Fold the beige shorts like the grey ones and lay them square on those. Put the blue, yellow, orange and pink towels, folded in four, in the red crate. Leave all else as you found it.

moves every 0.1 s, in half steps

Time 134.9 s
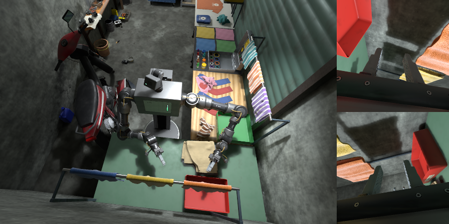C561 R505816306550501413500600502044e413843379 L586811294444509418498401490045e649770399

R534474470467500501500 L519484481466502505500
R535472469466500502500 L516482477462504502500e487518453
R538472468466500502500 L516480477462504502500e481520444
R538470468465500504500 L516476477460504503500
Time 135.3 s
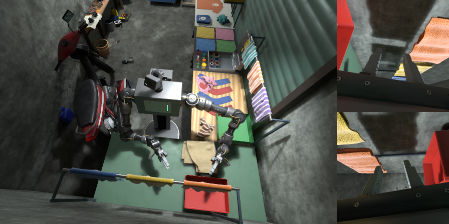C561 R513810299550481415498597477044e419841376 L590808290442487420500401516045e646774391

R539470467465500504500 L516476475460504503500
R542470466466500502500 L514476473460504503500
R545470466466500502500 L514474473462504502500
R546470467465500504500 L516472472462504502500e462562450
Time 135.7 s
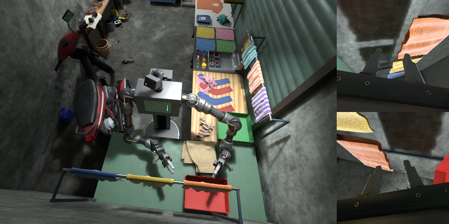C561 R521805293550464421496590457044e428837370 L593803285440467427502408540045e640782379

R546468467465500504500 L516472472460506503500e454574454
R548468465466500502500 L514472471460506503500e442586450
R545470466468500504500 L513472472462504502500e434592455
R537476473473500503500 L509478477469502502500e434586465
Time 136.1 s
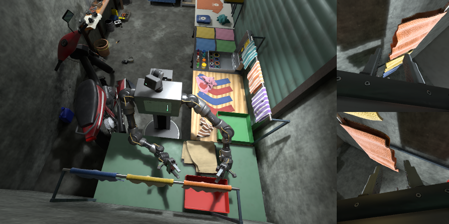C561 R530798286551447432494577436044e441831365 L596797279437448442506423563045e629799369

R526484482482500501500 L512488487479500502500e443572476
R513490492492500501500 Le468540489
R503496500497500500500
L500496500499500502500
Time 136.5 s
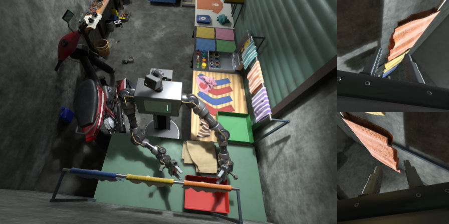C561 R534796283552442437494571429044e447827363 L597796278437443447506429570045e622808366

hold
hold
hold
hold
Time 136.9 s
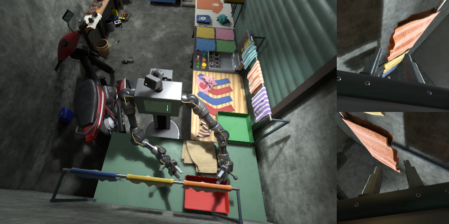C561 R534796283552442437494571430044e447827363 L597796277437442448507429570045e621808366

hold
R500500500 L500498500
L500498500
hold
hold
